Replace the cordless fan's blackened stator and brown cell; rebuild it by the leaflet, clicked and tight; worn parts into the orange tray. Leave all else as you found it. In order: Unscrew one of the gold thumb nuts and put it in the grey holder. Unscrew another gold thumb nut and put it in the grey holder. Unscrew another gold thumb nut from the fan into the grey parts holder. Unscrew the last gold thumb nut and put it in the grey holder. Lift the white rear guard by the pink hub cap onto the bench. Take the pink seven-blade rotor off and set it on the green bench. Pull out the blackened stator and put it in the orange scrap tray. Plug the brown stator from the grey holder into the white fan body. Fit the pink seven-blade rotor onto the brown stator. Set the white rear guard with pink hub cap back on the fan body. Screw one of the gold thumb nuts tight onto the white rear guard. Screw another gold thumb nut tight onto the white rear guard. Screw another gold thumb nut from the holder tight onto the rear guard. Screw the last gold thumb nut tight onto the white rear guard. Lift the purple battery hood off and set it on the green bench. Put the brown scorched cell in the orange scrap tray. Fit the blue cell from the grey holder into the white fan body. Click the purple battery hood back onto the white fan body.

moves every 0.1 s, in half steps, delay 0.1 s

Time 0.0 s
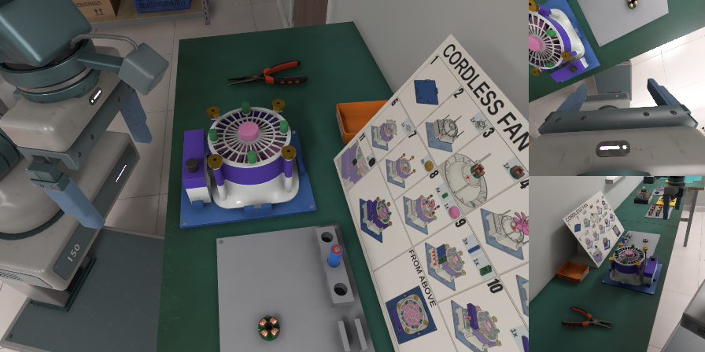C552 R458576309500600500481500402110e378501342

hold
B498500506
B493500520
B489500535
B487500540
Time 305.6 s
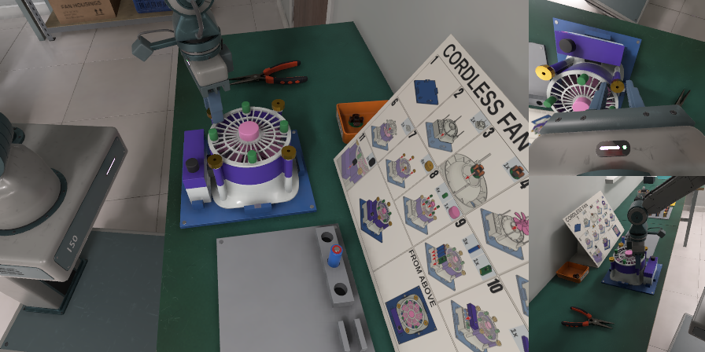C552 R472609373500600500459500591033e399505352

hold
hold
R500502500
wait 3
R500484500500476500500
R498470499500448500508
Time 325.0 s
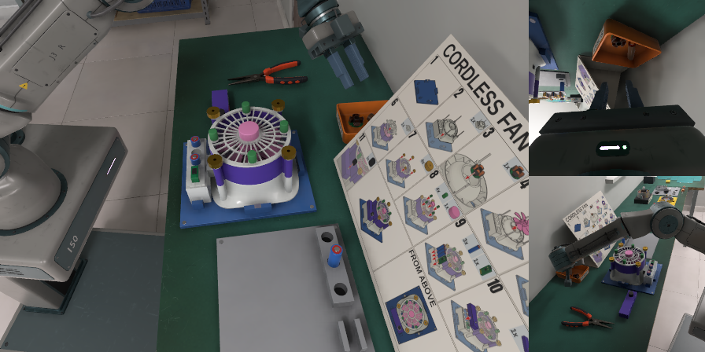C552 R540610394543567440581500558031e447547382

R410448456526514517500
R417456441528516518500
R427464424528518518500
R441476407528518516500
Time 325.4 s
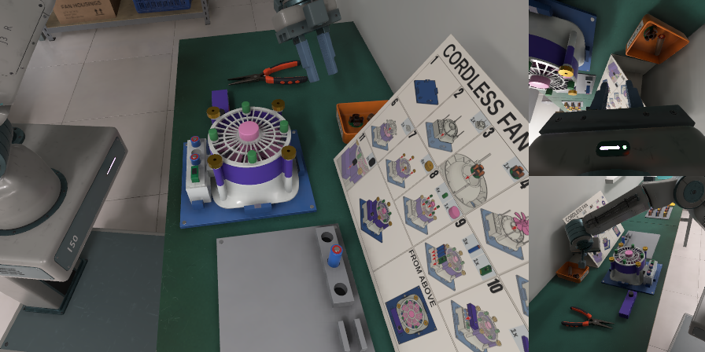C552 R522600383529581450586500550031e436528368

R455488399529518514500
R465496394527518514500
R470498392527518514500
R474500393528516512500
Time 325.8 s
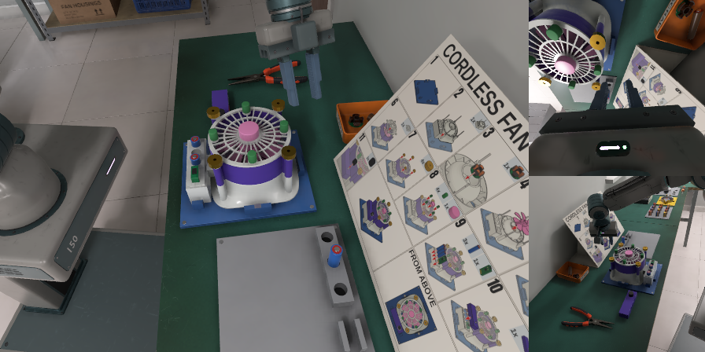C552 R513597362515592464592500539031e427517353

R478504393526516509500
R491510393525516509500
R503522395523516508500
R519532398521516505500
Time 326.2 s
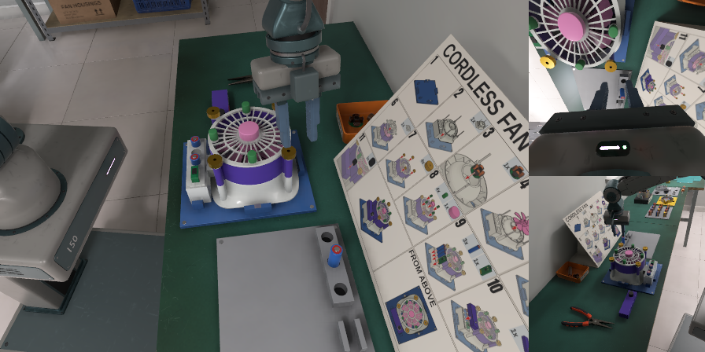C552 R510598340505598481596500528031e423515340

R529540404518514504500
R539546408516512503500
R543550413514512503500
R539544425512510502500
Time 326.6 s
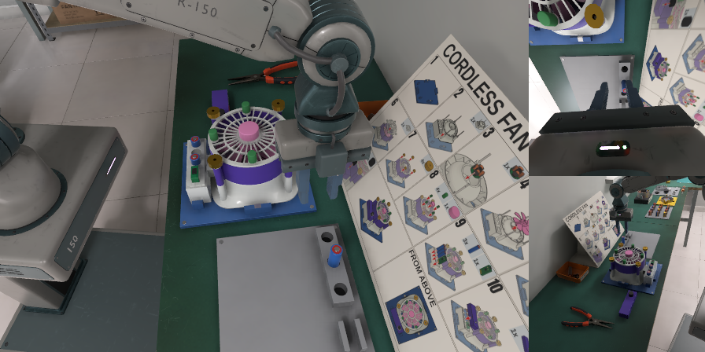C552 R517607319501600494598501518031e431522328

R532536439510508501500
R518520466
R507508487
hold
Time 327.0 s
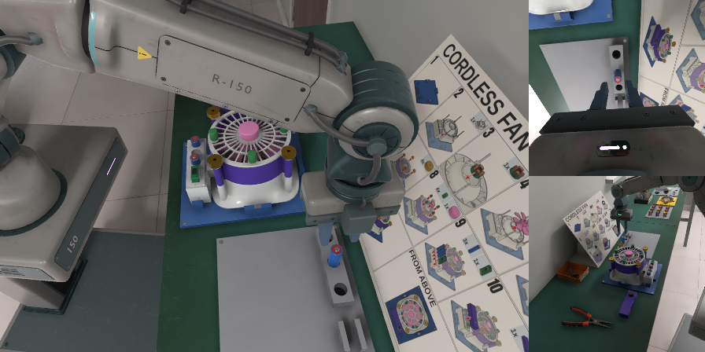C552 R523614309499600500599501513031e438531320

hold
R501522496
R504542495
R504552495
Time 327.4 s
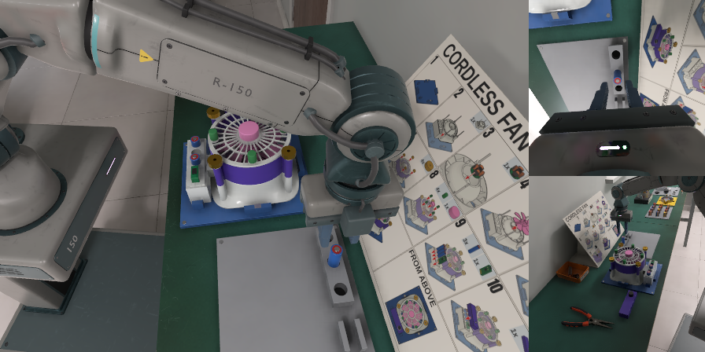C552 R523616309500600500599500513031e439532320

R501544498
R497526501
hold
R500500500
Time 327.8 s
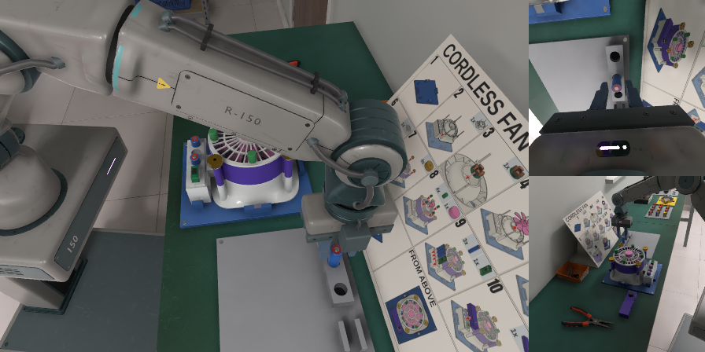C552 R523624308499600500599501513031e441534318

hold
R500500500500500500468
hold
hold
hold
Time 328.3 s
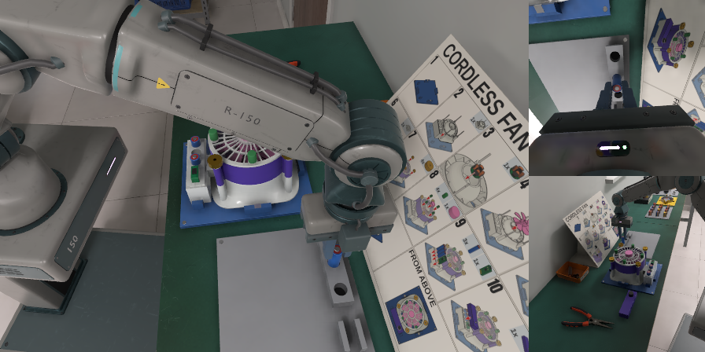C552 R523624308500600500599500513017e441534318

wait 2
R500478500
R497454501
R488432511
R476424521
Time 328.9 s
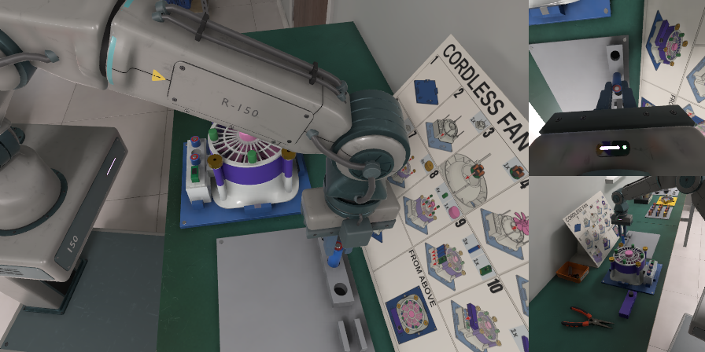C552 R523619308500600500599500513016e440533319

R454428539
R435440558502500501500
R426448567
R426448567
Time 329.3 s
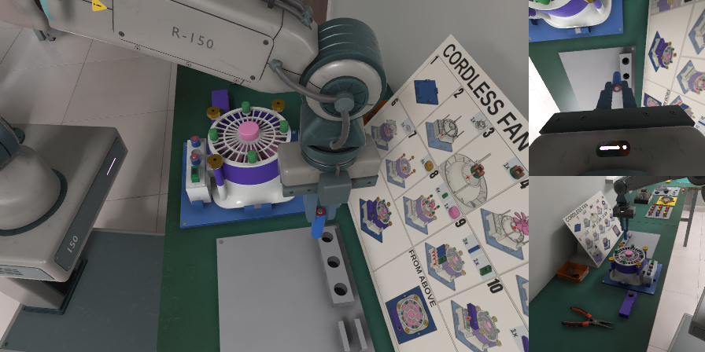C552 R514605316500600500599500513016e429522324

R424448567
R424448567
R422454570502500501500
R420462572
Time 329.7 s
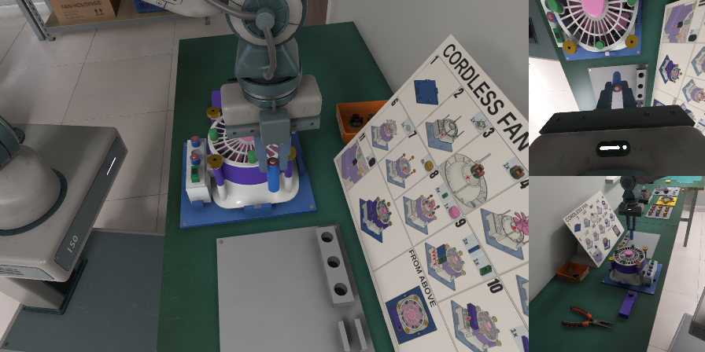C552 R498594330500600500599500513016e413511332

R417476573
R417486575
R417494575
R419500575
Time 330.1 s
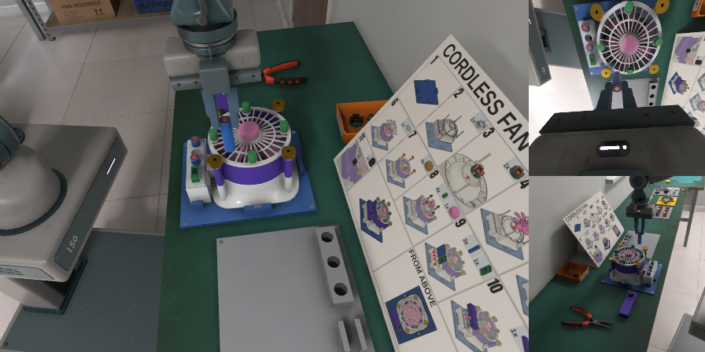C552 R480588345500600500599500513016e396504341

R422510570
R429522562502500501500
R457542538
R484560516
